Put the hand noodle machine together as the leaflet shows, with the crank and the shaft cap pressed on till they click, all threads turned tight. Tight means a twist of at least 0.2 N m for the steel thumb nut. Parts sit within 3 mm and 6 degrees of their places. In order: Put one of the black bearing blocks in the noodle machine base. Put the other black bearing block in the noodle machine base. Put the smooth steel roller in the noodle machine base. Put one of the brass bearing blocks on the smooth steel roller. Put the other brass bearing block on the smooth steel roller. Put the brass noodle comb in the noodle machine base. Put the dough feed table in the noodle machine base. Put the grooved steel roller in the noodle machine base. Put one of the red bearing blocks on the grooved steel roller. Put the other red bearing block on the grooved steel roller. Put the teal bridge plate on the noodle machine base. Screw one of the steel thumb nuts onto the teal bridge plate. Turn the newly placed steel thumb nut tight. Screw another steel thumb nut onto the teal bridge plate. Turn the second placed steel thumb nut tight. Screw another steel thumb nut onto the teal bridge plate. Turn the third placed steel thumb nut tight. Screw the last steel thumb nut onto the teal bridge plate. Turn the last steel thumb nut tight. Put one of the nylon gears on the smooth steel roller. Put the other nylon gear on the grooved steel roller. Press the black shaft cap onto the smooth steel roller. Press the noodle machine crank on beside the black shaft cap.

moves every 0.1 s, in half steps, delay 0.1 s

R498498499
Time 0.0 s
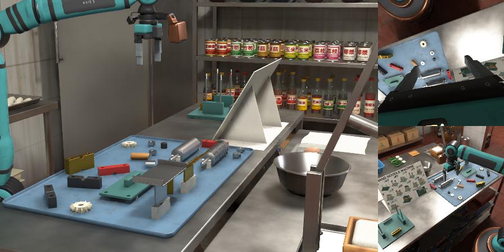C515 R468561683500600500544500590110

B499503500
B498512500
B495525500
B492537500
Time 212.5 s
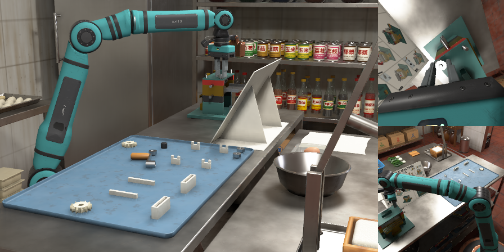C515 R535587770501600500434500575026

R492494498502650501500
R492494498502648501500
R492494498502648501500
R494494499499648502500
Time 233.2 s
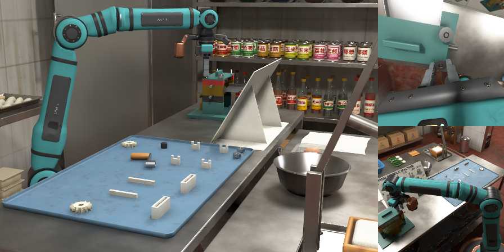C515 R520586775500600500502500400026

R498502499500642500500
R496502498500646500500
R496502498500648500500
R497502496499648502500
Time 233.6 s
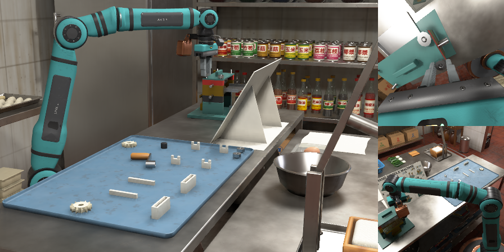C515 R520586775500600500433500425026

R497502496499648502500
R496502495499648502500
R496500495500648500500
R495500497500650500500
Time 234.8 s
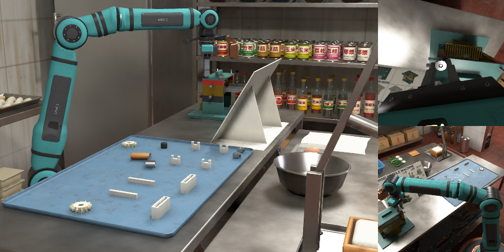C515 R520586775501600501507499600026

R491500500501648503500
R491500500501648503500
R491500500501648503500
R493500501501650503500
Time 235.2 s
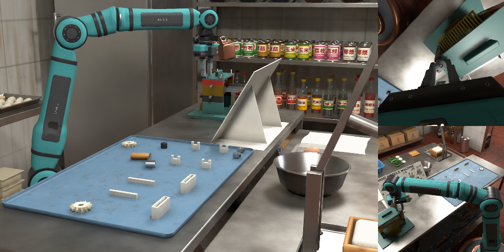C515 R520586774501600500579499562026

R493500501501650503500
R493500501501648503500
R495500502501648503500
R495500502501648503500
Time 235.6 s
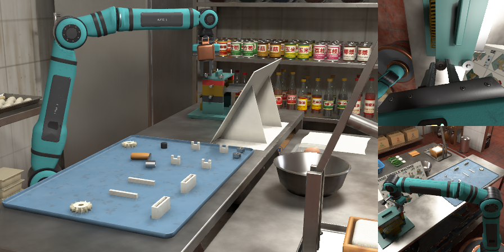C515 R520586774501600500599499483026

R495500502502640501500
R495500502502602501500
R496500500502558501510
R497500501502524501508
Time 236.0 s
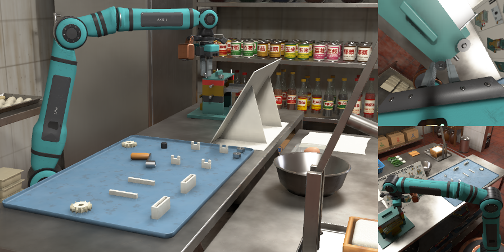C515 R520586774501600499560499420026

hold
hold
R496496498502492501500
R496496498502454501500
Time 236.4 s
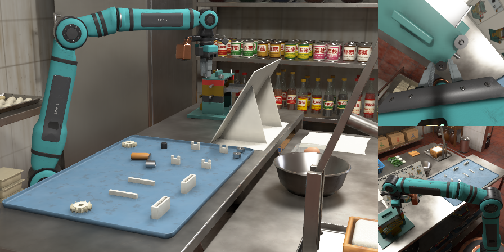C515 R520586775500600500551500414034

R496496498500408500500
R497496501500374500500
R497496501500360500500
R497496501500354500500
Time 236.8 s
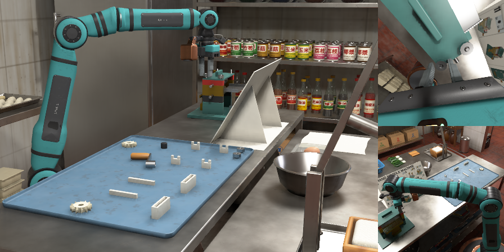C515 R520586775500600500580500440034

R496498498501352498500
R496498498501352498500
R496498498501352498500
R498496499501352498500
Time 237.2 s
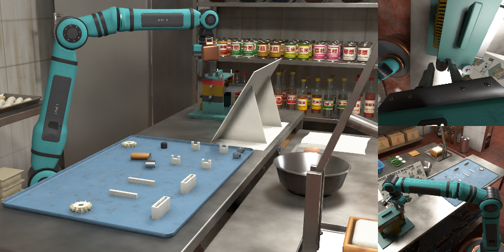C515 R520586775499600500598501519034

R498496499501352498500
R498496499501352498500
R496496498500352500500
R496496500500352500500
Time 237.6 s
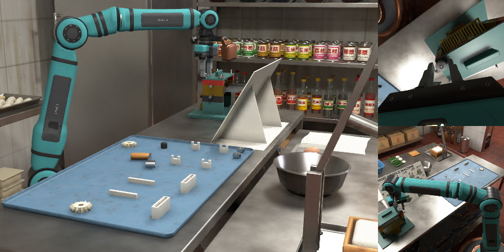C515 R520586775500600500552500585034

R496498500500352500500
R498498499503352499500
R498498499503352499500
R498496499503354499500
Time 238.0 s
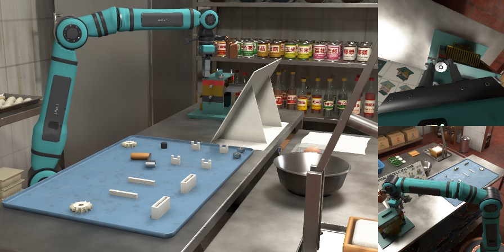C515 R520586775499600500471500596034

R496496498500354500500
R496496498500352500500
R496498498500352500500
R498498499500352500500
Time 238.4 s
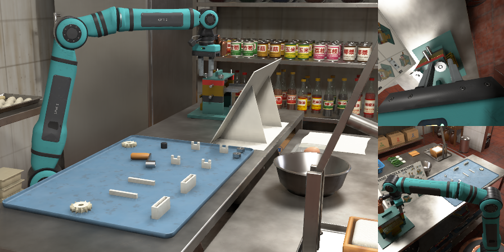C515 R520586775500600500410500543034

R498498499502352501500
R498496499502352501500
R498496499500352500500
R496496498500352500500
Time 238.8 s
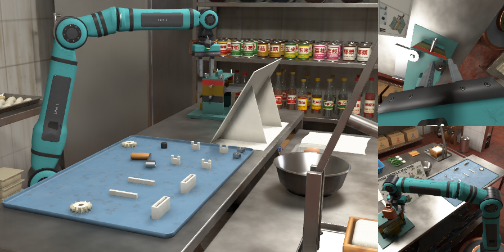C515 R520586775500600500407500462034

R496498500500352500500
R496498500500352500500
R498498499500360500500
R498496499500398500500
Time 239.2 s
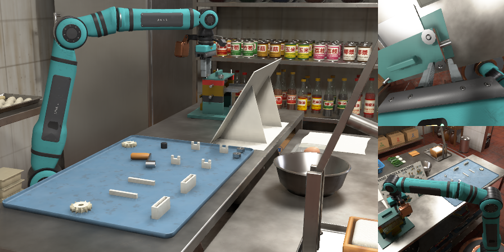C515 R520586775500600500466500406034

hold
hold
R496498498500494500466
hold
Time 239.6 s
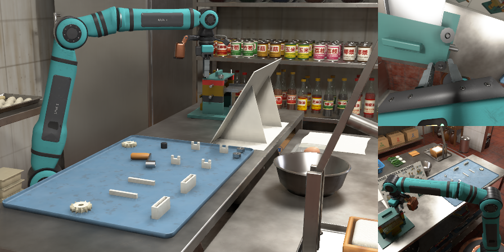C515 R520586775500600500510500400034

hold
hold
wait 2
R496498498500546500500
R496498498500594500500
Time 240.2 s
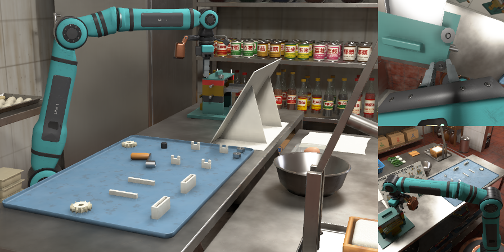C515 R520586775500600500510500401025

R496498498500630500500
R496498498500644500500
R496498498500648500500
R496496498500648500500
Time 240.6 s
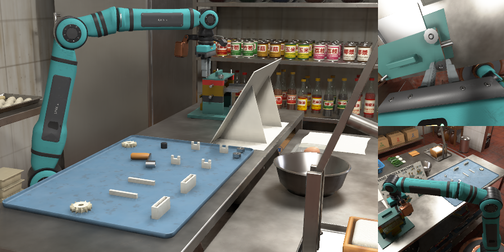C515 R520586775500600500453500412025

R496496498499648502500
R495496497499650502500
R495496497499650502500
R495496497500650500500
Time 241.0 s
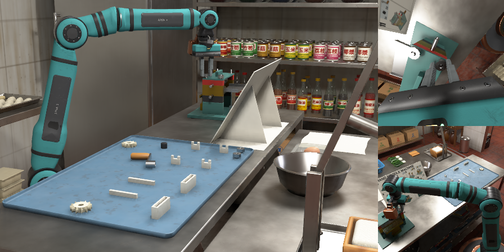C515 R520586775500600500403500475025

R495496497500650500500
R495496497500650500500
R493496496499650502500
R493496496499648502500
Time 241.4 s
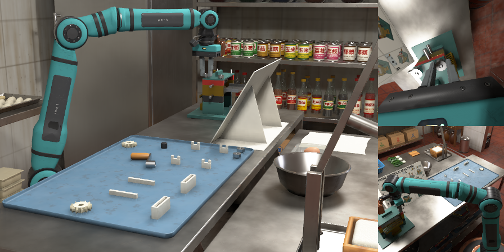C515 R520586775500600501417500555025

R495496497499648502500
R496496498497648501500
R496496500497650501500
R496496500497650501500
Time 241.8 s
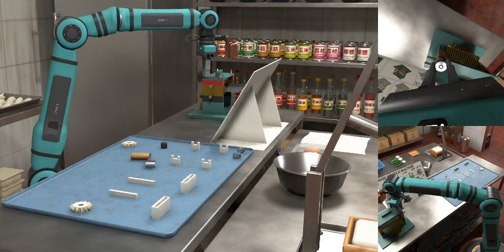C515 R520586775500600501485499599024

R495496497497650501500
R495496497499648502500
R495496497499648502500
R495496497499648502500
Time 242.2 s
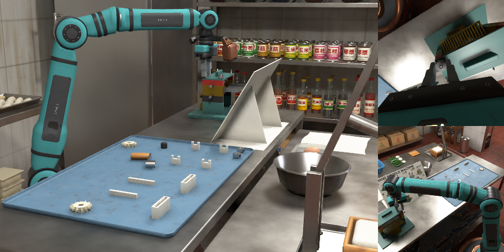C515 R520586775500600501564499577024

R495496497499650502500
R494496499499650502500
R494496499499650502500
R494496499501648503500
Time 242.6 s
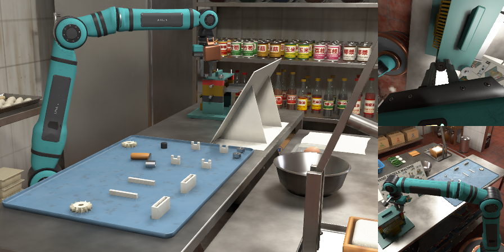C515 R520586775501600500600499505024

R494496499501648503500
R494496499501642503500
R494496499501602503500
R494496499501558503510
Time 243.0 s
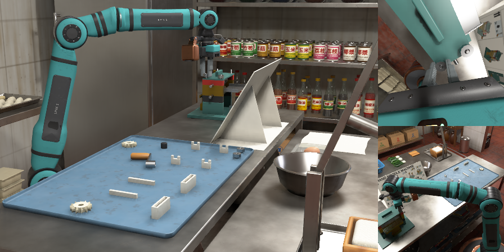C515 R520587775501600500571499430024

hold
hold
hold
R498498499500492500500
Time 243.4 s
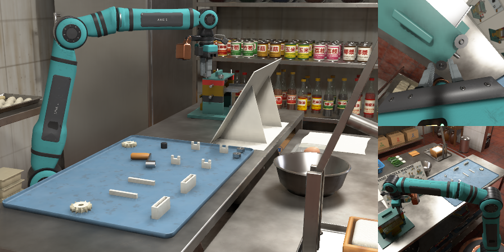C515 R520586775500600500551500414034

R498496499500454500500
R496496498500410500500
R498496499500374500500
R498498499500358500500
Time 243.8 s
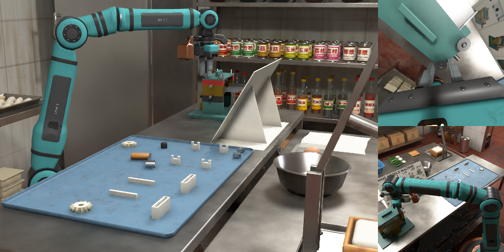C515 R520586775500600500568500426034

R498498499501354498500
R496498500501352498500
R496496500501352498500
R496496500500352500500
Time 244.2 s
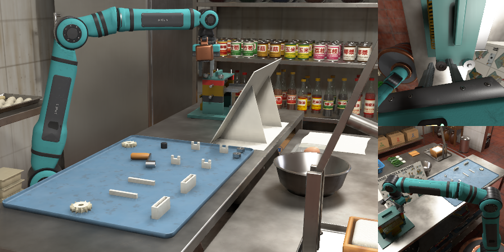C515 R520586775500600500600500498034

R498496499500352500500
R498498499500352500500
R496496498501352498500
R496496498501352498500
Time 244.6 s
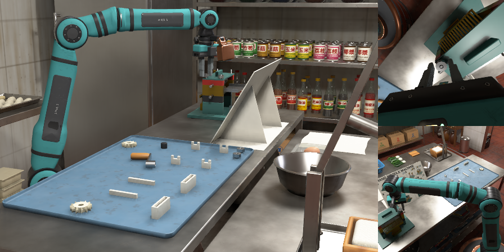C515 R520586775499600500568501573034

R496496498503352499500
R498498499500354500500
R498498499500354500500
R498498499500352500500
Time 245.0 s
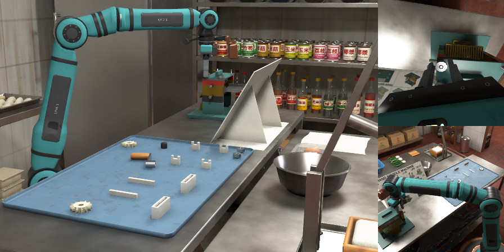C515 R520586775500600500492500600034

R496496498502352501500
R496496498502352501500
R496496498502352501500
R498498499502352501500
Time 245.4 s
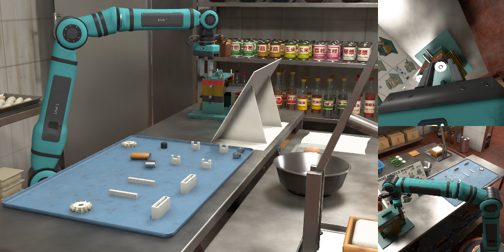C515 R520586775500600500421500561034

R498498499500352500500
R498498499500352500500
R496496500500352500500
R496496500502352501500
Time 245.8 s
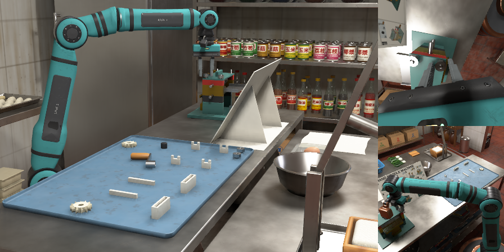C515 R520586775500600500402500482034

R498496499502352501500
R498498499500352500500
R498498499500352500500
R496498498500360500500
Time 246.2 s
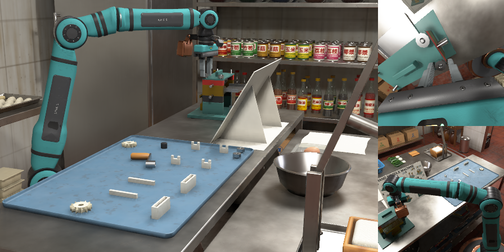C515 R520586775500600500447500415034

R496496498500400500500
R498496499500444500500
hold
R497498501500494500466
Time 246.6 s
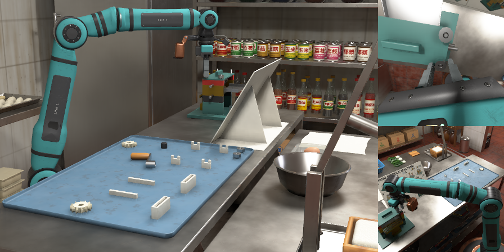C515 R520586774500600500507500400034

hold
hold
hold
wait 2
R496496498500546500500
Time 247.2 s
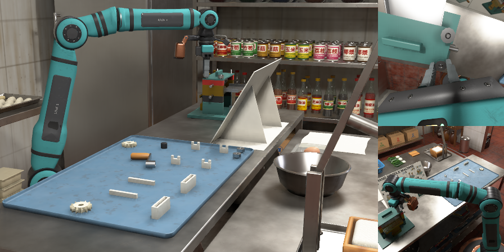C515 R520586775500600500510500401026

R496496498500592500500
R496496498500628500500
R496496498500642500500
R496496498500646500500
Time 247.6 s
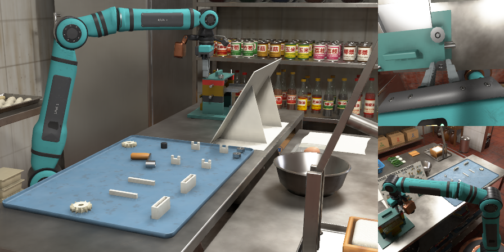C515 R520586775500600500472500404026

R496496498500648500500
R496496498500648500500
R495496497499648502500
R495496497499648502500
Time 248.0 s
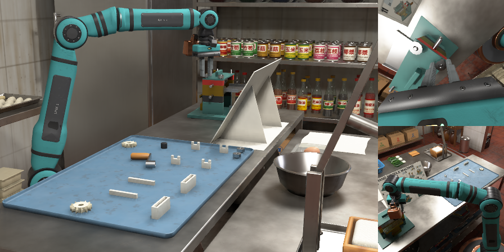C515 R520586775500600500410500456026

R495496497499648502500
R495496497499648502500
R495496497499648502500
R493496496499648502500
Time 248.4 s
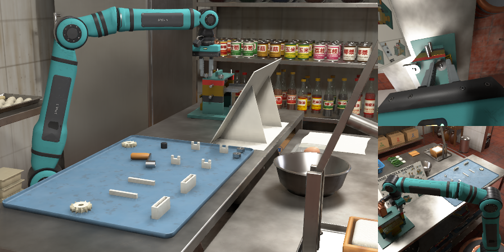C515 R520586775500600500407500537026

R493496496499648502500
R493496496499648502500
R492496498499650502500
R492496498499650502500
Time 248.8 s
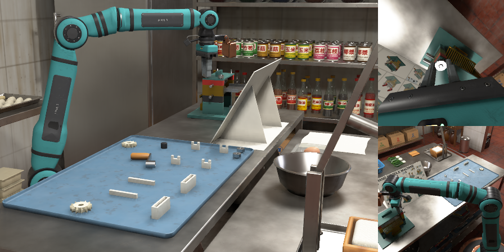C515 R520586775500600500465500594026

R492496498499648502500
R492496498499648502500
R492496498499648502500
R494496499499648502500
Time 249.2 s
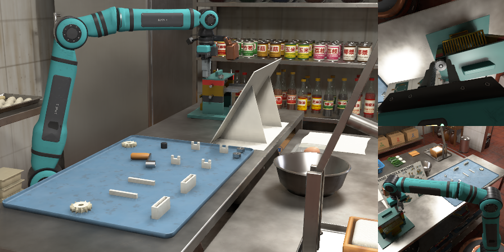C515 R520587775501600500546500589026

R493496501501648503500
R493496501501648503500
R493496501501648503500
R493496501501648503500
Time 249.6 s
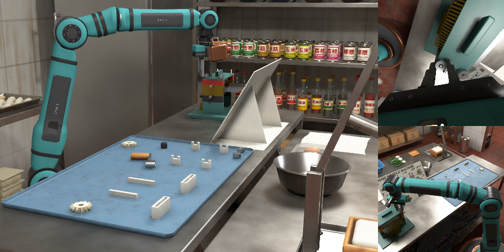C515 R520587774500600500597500525026

R494494499501648503500
R496494500501648503500
R496494500502640501500
R496494500502602501500
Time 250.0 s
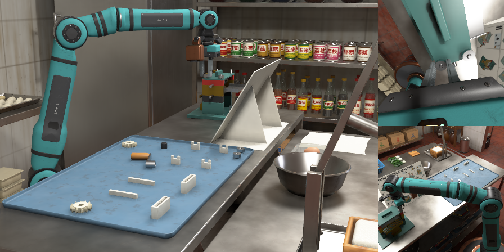C515 R520587774500600500584500445026

R496494500502558501510
R496494500502522501508
hold
hold
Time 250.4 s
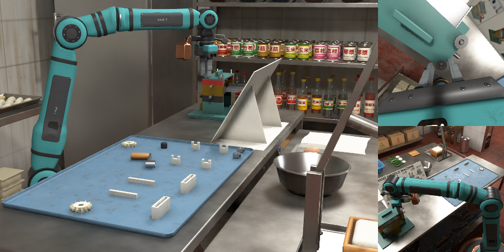C515 R520586775500600500551500414035

R498498499500492500500
R498498499500454500500
R498498499500410500500
R496498498500374500500
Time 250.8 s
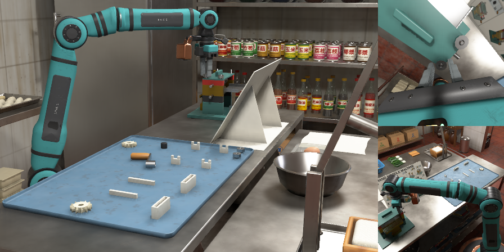C515 R520586775500600500557500418034

R496496500500358500500
R496496500501354498500
R497496501501352498500
R498498499501352498500
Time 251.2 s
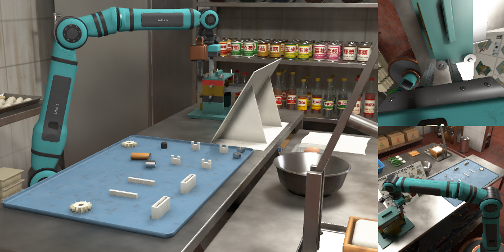C515 R520586775499600500597501477034

R498498499501352498500
R496498498501352498500
R496496498501352498500
R496496498501352498500
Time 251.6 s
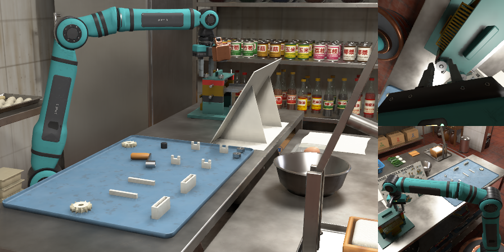C515 R520586775499600500582500557034

R498496499501352498500
R498498499501352498500
R498498499501354498500
R496498498500354500500
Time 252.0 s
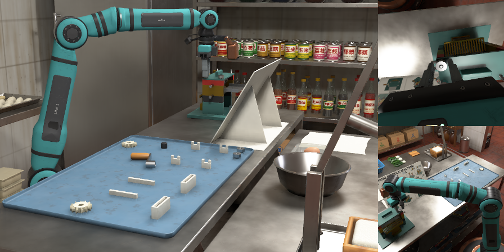C515 R520586775500600500513500599034

R496496500500352500500
R496496500500352500500
R498496499500352500500
R498496499502352501500
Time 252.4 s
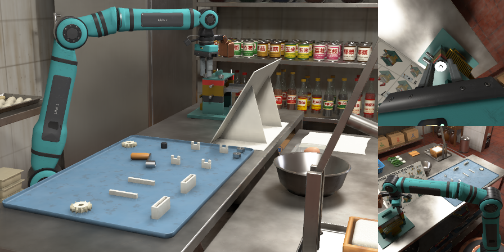C515 R520586775500600500435500576034

R498498499502352501500
R496498498502352501500
R496498498500352500500
R496496498500352500500
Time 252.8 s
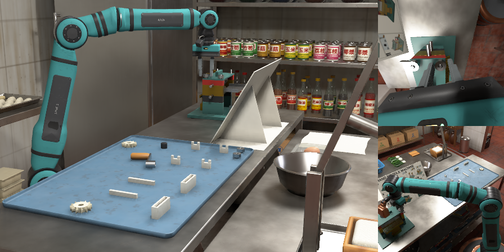C515 R520586775500600500400500503034

R498496499500352500500
R498496499502352501500
R498498499500352500500
R498498499500352500500
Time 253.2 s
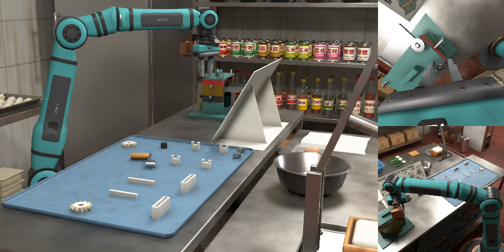C515 R520586775500600500431500428034

R497498501500360500500
R496496500500400500500
R496496500500444500500
R496496498
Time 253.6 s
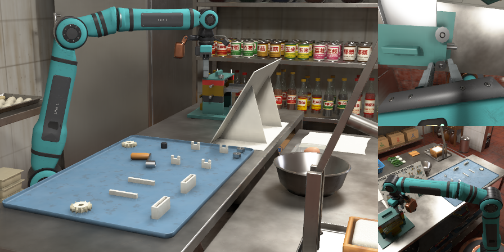C515 R520586775500600500501500400034

R498498499500494500466
R498498499
hold
hold
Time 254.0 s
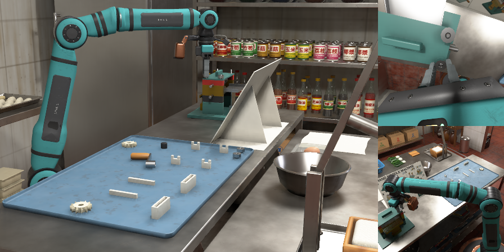C515 R520586775500600500510500401026

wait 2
R498498499500546500500
R498498499500592500500
R498498499500628500500
R498498499500642500500
